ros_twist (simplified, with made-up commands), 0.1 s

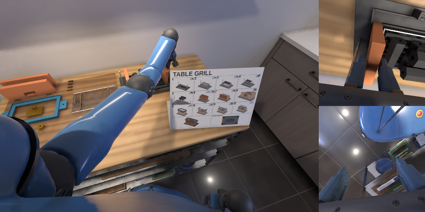R 175 -214 780, 0 0 -100, 0 100 0, 94. L 786 152 974, 22 14 -97, -51 86 1, 27. Base. Camera 102 17 1529, 57 14 -81, 24 -97 0

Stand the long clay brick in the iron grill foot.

right_twist: {linear: {x: 0.000, y: 0.000, z: 0.000}, angular: {x: 0.00, y: 0.00, z: 0.00}}
right_gripper: {position: 0.094}
left_twist: {linear: {x: -0.007, y: -0.003, z: 0.009}, angular: {x: 0.00, y: 0.00, z: 0.00}}
left_gripper: {position: 0.034}
cmd_vel: {linear: {x: 0.000, y: 0.000}, angular: {z: 0.00}}
